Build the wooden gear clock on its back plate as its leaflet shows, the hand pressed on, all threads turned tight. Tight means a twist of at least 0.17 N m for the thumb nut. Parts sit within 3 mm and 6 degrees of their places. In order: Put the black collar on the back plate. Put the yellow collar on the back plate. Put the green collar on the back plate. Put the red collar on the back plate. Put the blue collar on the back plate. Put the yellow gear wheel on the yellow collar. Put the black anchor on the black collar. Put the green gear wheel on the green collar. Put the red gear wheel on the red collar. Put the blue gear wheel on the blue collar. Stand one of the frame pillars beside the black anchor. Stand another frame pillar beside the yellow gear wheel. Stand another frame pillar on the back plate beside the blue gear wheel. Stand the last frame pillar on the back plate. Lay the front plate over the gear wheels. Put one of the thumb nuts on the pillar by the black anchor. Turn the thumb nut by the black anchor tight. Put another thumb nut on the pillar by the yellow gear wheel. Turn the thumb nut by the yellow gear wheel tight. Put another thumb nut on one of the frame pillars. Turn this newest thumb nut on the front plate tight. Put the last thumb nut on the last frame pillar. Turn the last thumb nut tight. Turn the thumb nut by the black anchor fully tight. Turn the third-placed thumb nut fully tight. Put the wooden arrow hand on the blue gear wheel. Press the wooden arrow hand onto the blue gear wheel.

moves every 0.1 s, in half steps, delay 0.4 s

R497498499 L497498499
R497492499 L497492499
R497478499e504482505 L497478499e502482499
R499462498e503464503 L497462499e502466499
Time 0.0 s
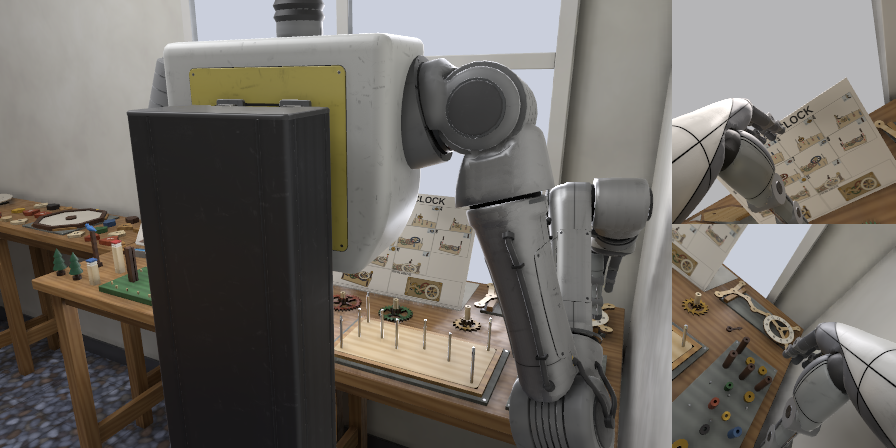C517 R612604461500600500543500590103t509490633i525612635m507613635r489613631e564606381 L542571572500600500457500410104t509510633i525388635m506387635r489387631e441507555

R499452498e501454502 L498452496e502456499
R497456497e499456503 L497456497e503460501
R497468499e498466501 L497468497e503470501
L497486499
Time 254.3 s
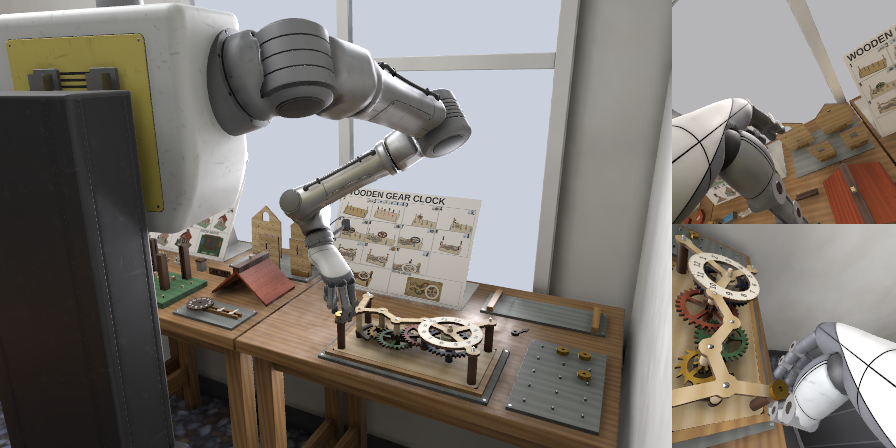C517 R497629503500600501543500410025t515530634i526571635m507571635r489544571e545528494 L426561593500600500467500406104t509510633i525388635m506387635r489387631e331493550

Rt501507498i499497499m500497498r500500499
Rt501515496i499494498m499494497r500500497
R499500498500510500500t502520493i498491497m499491496
R501498497500552500500t502519494r500500497
R503498497500596500500t502519494i498490497m500490497r500500497e540506460
R503498497498620501500t501518494r500500497
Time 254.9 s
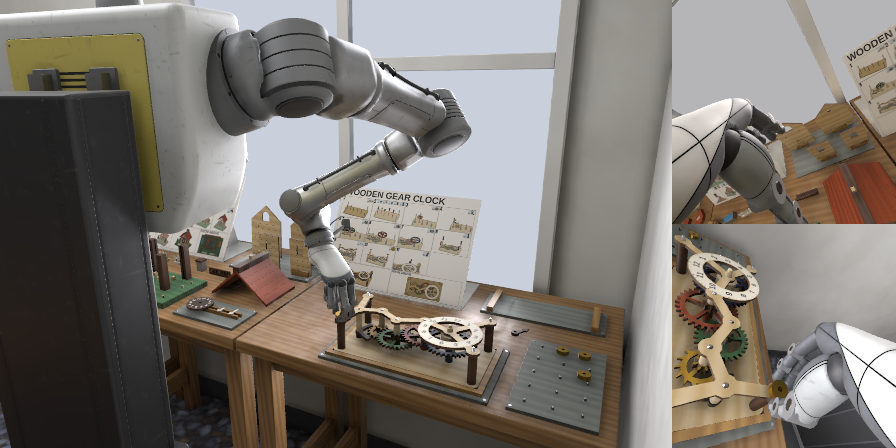C517 R497629503500600501543500410018t516533634i526568635m507568635r489544571e545528494 L427561593500600500467500406104t509510633i525388635m506387635r489387631e331493550

R504500498501624502500t501518494i499489497m500491497r500500497
R504500498501624502500t501519494r500501497e563502417
R503500497501624502500t501518494r500501497
R503500497501624502500t501518494i498491497r500501497
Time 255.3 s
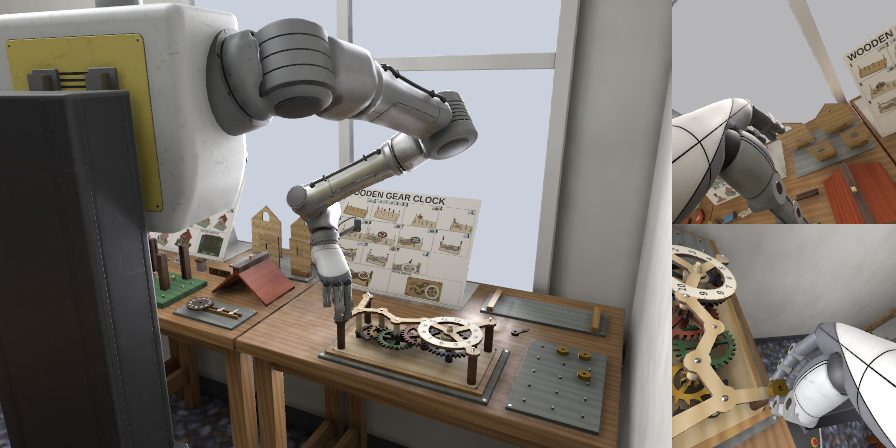C517 R497629503501600500500500400016t516535634i525567635m506566635r489544567e552529486 L426561593500600500467500406104t509510633i525388635m506387635r489387631e331493550

R503500497500624500500t501518494e554490402
R503500497502620499500t501518494r500501498
R502500495503614501500t501518494e536510394
R500500494503608503500t501518494i497490496r500501499e525552366
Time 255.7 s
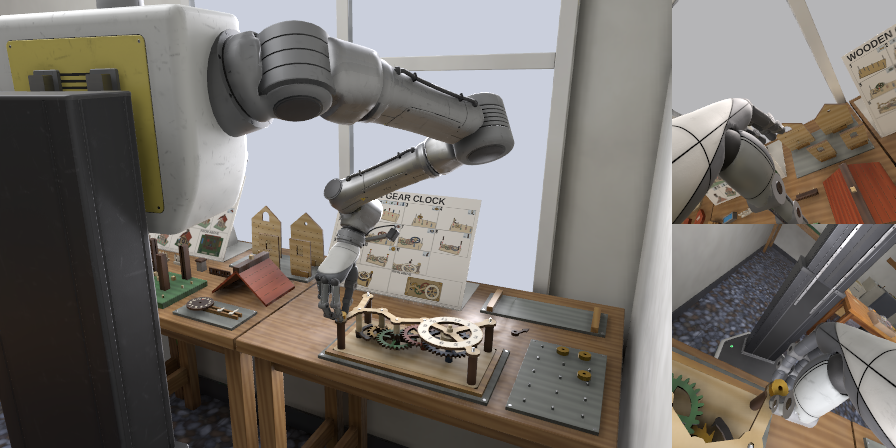C517 R498629503501600499423500436015t516535634i527566635m506566635r489545563e565529468 L427561593500600500467500406104t509510633i525388635m506387635r489387631e331493550

R498500494503606501500t501518494
R495498493503606501500t501518494
R496498495504606500500t501518494i498490497
R496500495504610500500t501518494e413652348
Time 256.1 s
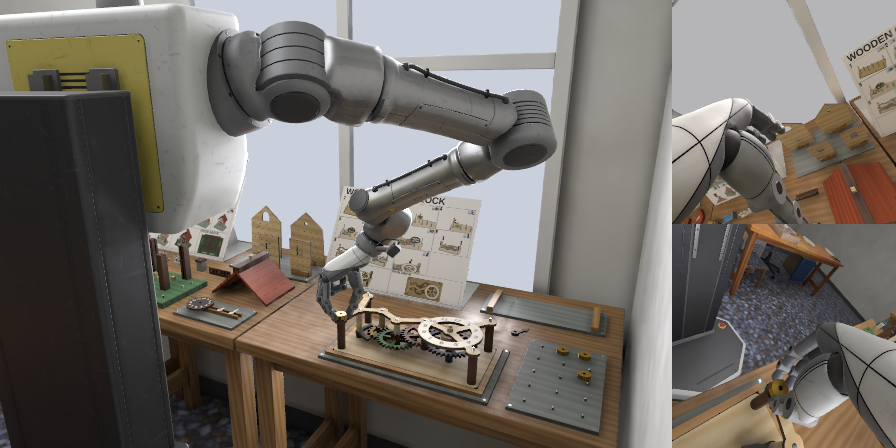C517 R498630503501600499402501522015t516535634i526567635m506565635r489546560e572531446 L427561593500600500467500406104t509510633i525388635m506387635r489387631e331493550

R497498497504616498500t501518494
R497498497504624498500t501518494
R497498499503626497500t500518494
R497498499501626497500t500518494
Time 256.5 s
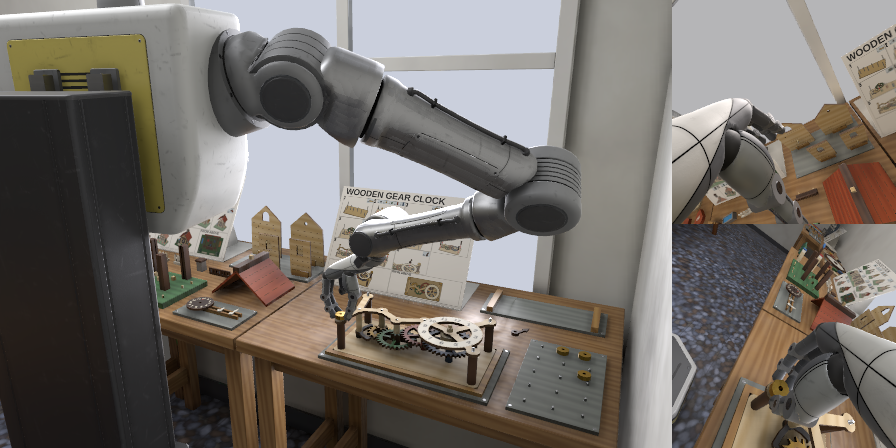C517 R498629503499600499443501582015t516535634i526566635m506565635r489546560e564556416 L427561593500600500467500406104t509510633i525388635m506387635r489387631e331493550

R497498499501626497500t500518494e305610505
R497498499500626496500t500518494
R498498501498626496500t500518494e314566562
R498498501499624498500t500519494m500493497
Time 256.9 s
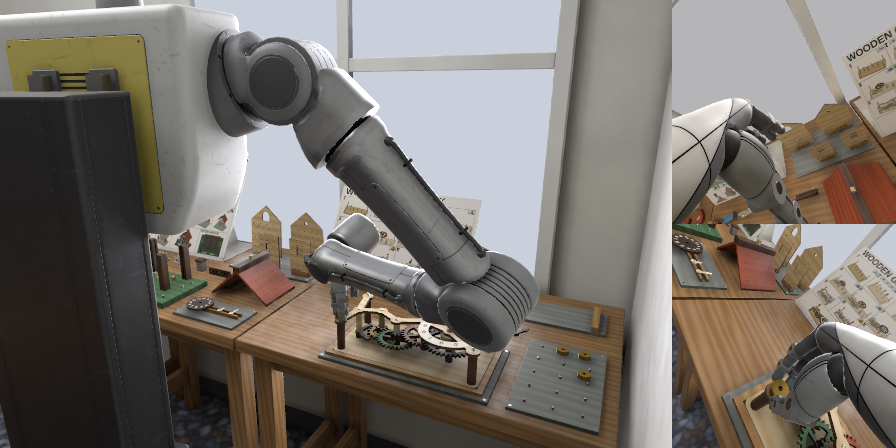C517 R498629503499600500514501599015t516535634i526567635m506565635r489546560e531586399 L427561593500600500467500406104t509510633i525388635m506387635r489387631e331493550

R498498501499624498500t500519494e342526598
R497498499498612496500t500519494
R497498499498568496500t500519494
Rt500519494
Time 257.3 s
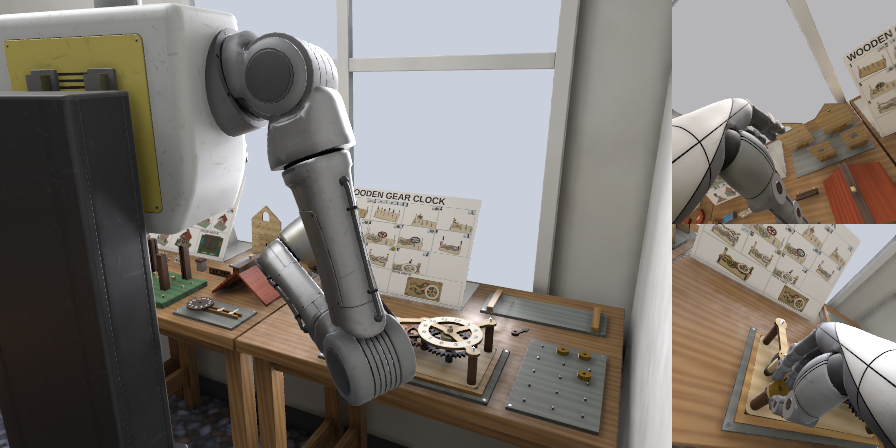C517 R498630503499600500585501552015t516534634i526566635m506565635r489546560e494600408 L426561593500600500467500406104t509510633i525388635m506387635r489387631e331493550

Rt500518494
R501496497500500500500t500518494
Rt500512497i499494498m500495498
R500498500t500503499i500498499m500499499
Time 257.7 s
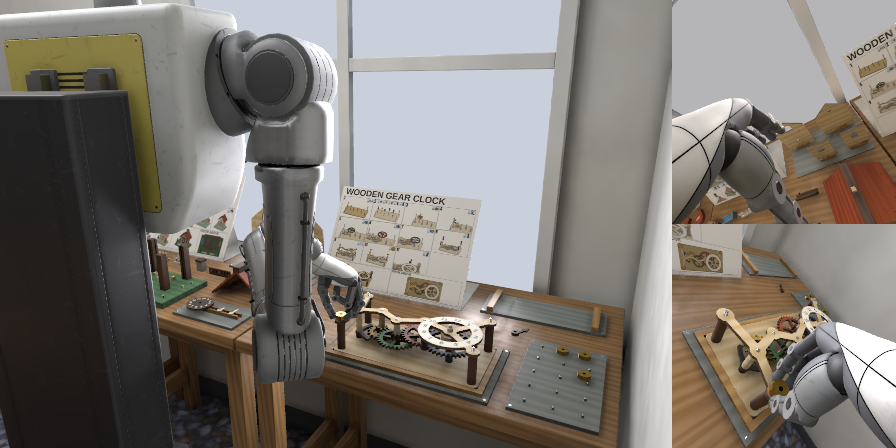C517 R497630503500600500600500493015t516535634i526566635m506566635r489546560e476601419 L426561593500600500467500406104t509510633i525388635m506387635r489387631e331493550

Rt500499500i500501500m500501500
hold
Rt500499500i499501500m500501500
Rt500499500
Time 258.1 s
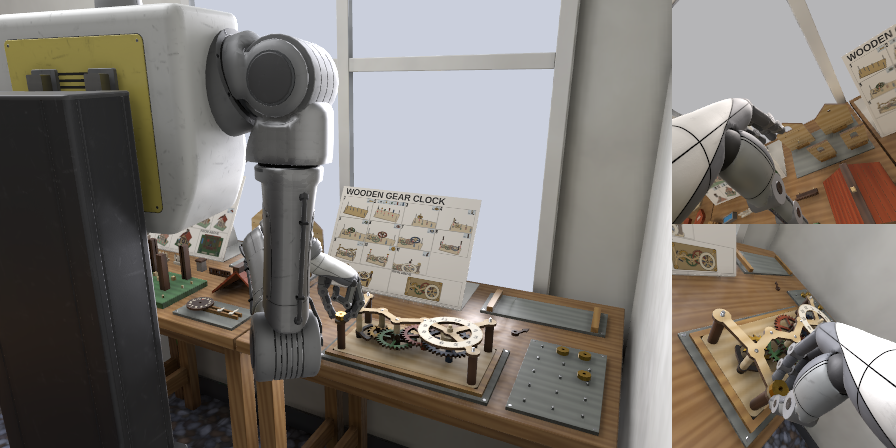C517 R497629503500600500600500493015t516534634i526567635m506566635r489546560e476601420 L426561593500600500467500406104t509510633i525388635m506387635r489387631e331493550

Rt499496500i500504500m500504500
Rt499495500i500505500m500506500r500499504
Rt499496500m501506500r500497507
Rm501503500r500498508
R500498496500496500500m501500500r500499506
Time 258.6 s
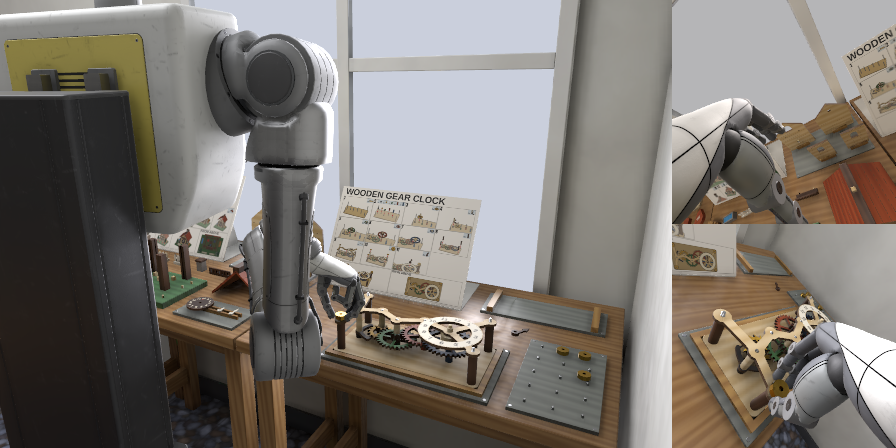C517 R497629503500600500600500493021t516532634i526569635m506569635r489546560e476601420 L426561593500600500467500406104t509510633i525388635m506387635r489387631e331493550

R502498495500482500500r500500504
R503500497500460500500i500499500e548502469
R503500497500428500500r500500502
R503498497500404500500e622488428
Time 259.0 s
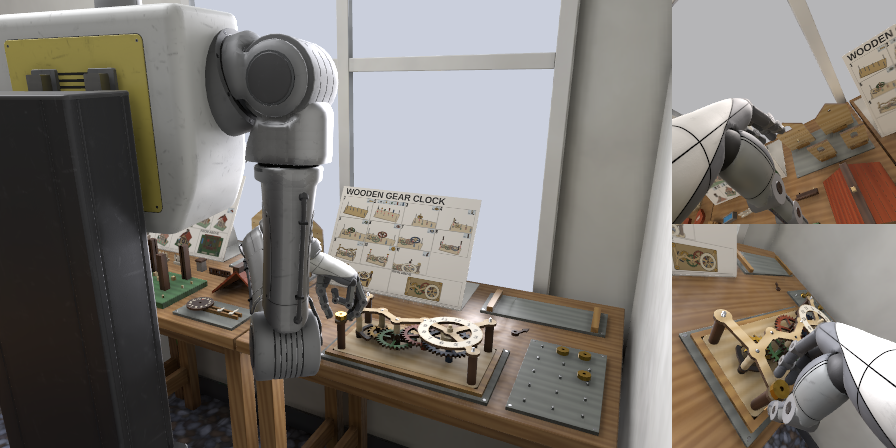C517 R497629503500600500600500493029t515528634i526574635m507574635r489544568e476601420 L426561593500600500467500406104t509510633i525388635m506387635r489387631e331493550

R503498497501390502500
R502500495501388502500e657458435
R502500495501388502500
R501498497501388502500e673424469
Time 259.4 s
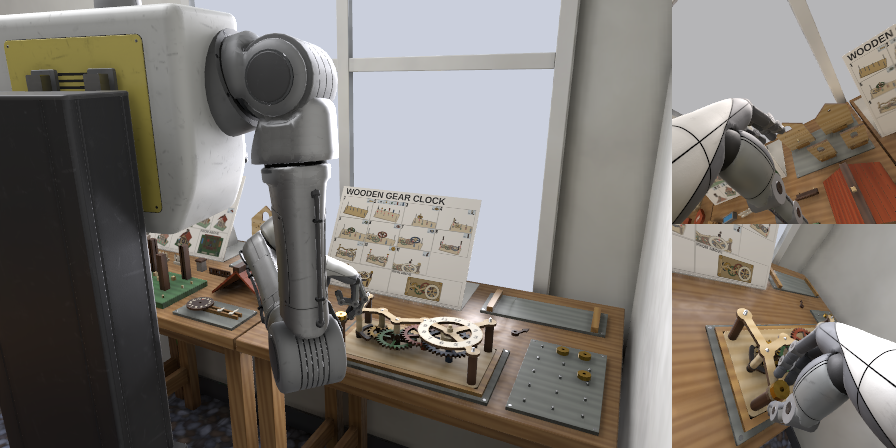C517 R497629503501600500593499538029t515528634i526573635m507573635r489544571e491601410 L426561593500600500467500406104t509510633i525388635m506387635r489387631e331493550

R502496499502388504500
R502496499502388504500
R501498497500388504500
R501498497499388503500e654360579
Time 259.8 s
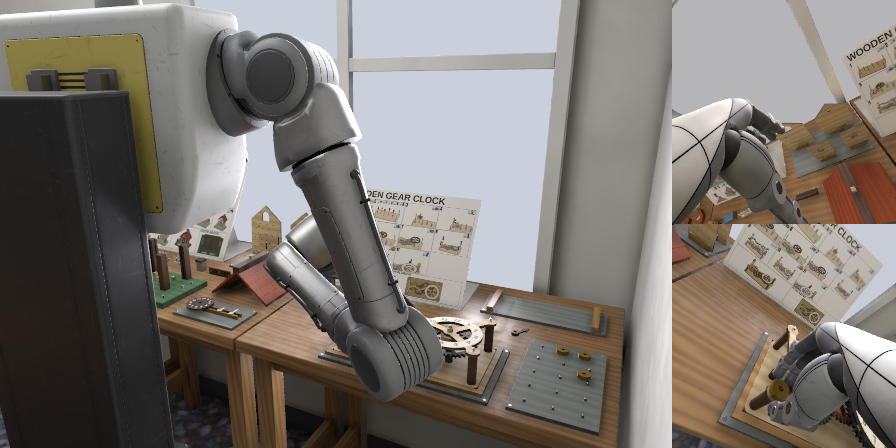C517 R498630503501600499529500596029t515528634i526573635m507573635r489544571e523590400 L427561593500600500467500406104t509510633i525388635m506387635r489387631e331493550

R502498499499388503500
R503496501500390504500
R503494501500394504500
R504494500499400503500
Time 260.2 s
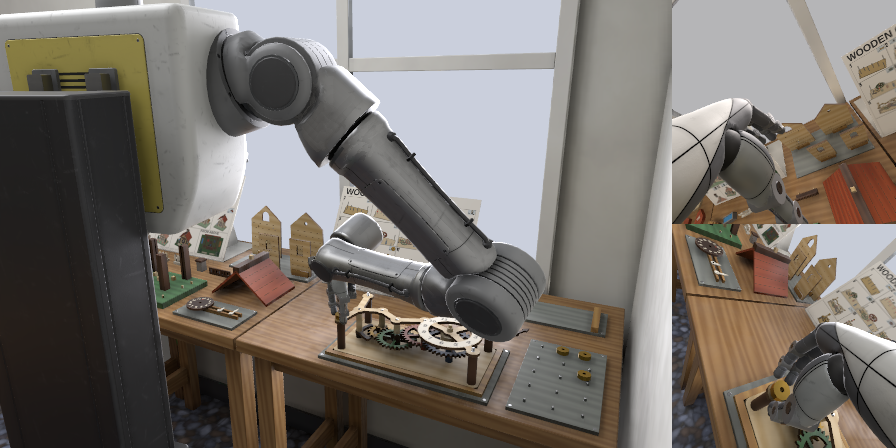C517 R498630502502600500453501588028t515528634i526573635m507573635r489544571e556566408 L427561593500600500467500406104t509510633i525388635m506387635r489387631e331493550

R504496500498400501500e517374671
R505496502498400501500
R499494503496396502500
R494492500496394502500
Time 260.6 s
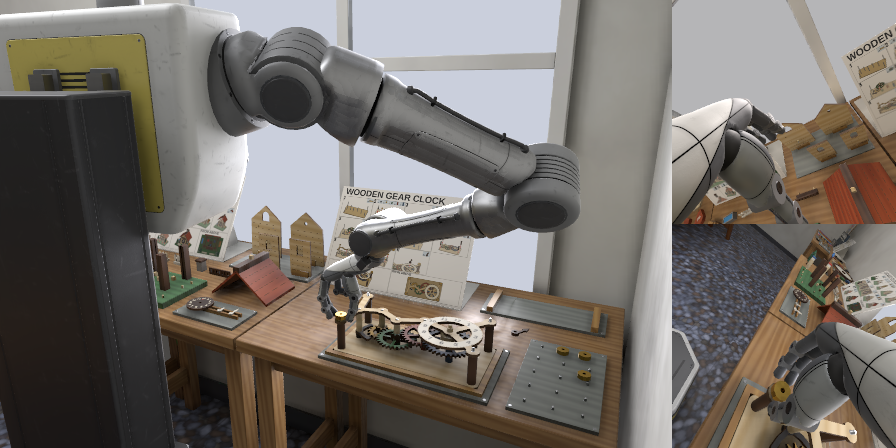C517 R498630503501600501409500541028t515528634i526573635m507573635r489544571e572538436 L427561593500600500467500406104t509510633i525388635m506387635r489387631e331493550

R493492499496422502500
hold
R499498498497490499500
hold
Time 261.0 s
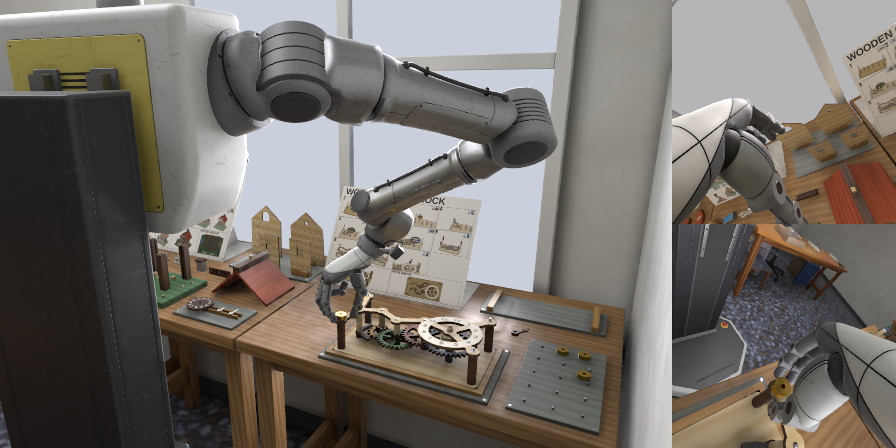C517 R499630503500600501404500471029t515528634i526573635m507573635r489544571e568527461 L427561593500600500467500406104t509510633i525388635m506387635r489387631e331493550

R499498498500500500500
hold
Ri500499500m500499500
Rt501504500i500496500m500495500
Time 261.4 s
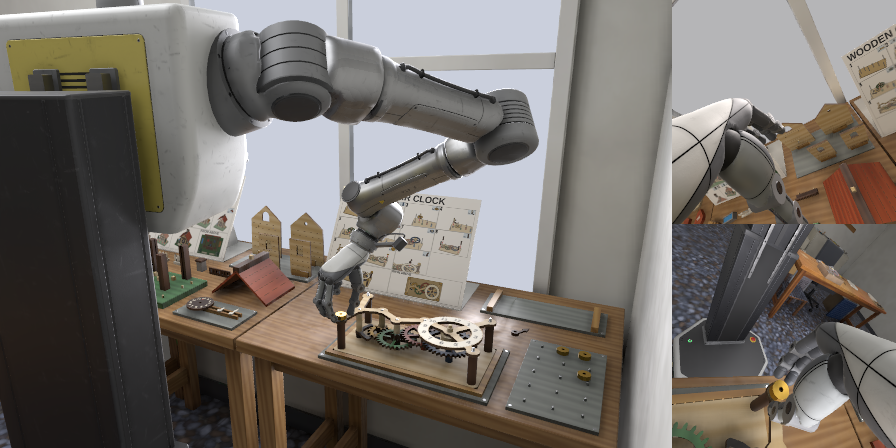C517 R498629503500600500410500456029t515528634i526573635m507573635r489544571e566527466 L427561593500600500467500406104t509510633i525388635m506387635r489387631e331493550

Ri500495500
Rt501504500i500495500m500495500
Rt501504500i500495500m500495500
Ri499500500m500495500
Rt500499500i499499500m500499500
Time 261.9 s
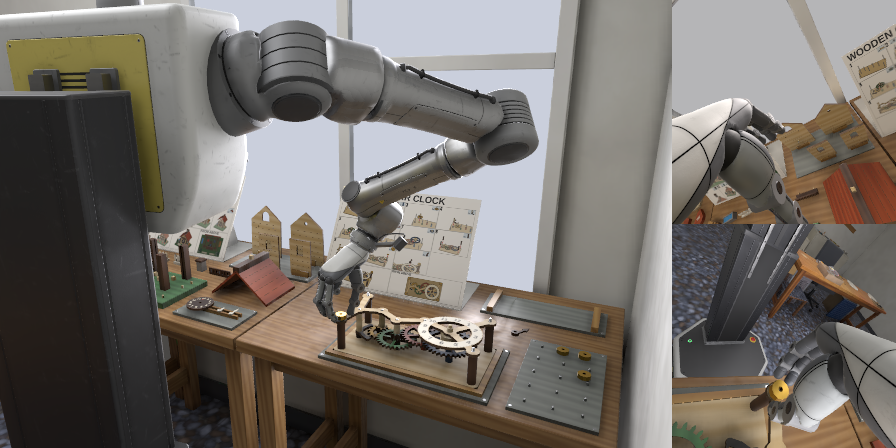C517 R498629503500600500410500457024t515530634i526571635m507571635r489544571e566527466 L427561593500600500467500406104t509510633i525388635m506387635r489387631e331493550

Rt500506498i499496498m500497498r500500499
Rt501512497i499492498m499494497r500500497
Rt501513496
R499498498500502500500t501512497i499492498m499493497r500500497
R501500497499536498500t501513496i499491497m500493497r500500497
